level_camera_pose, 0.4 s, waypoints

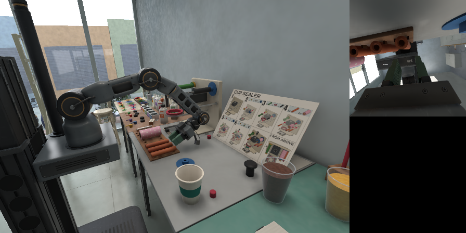R -32 381 759, -80 47 -37, 42 0 -91, 35. Base. Camera 452, -2 32 95, 100 7 0
R492595440420547463542500409035 B500500500

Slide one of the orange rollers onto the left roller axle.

R488604439
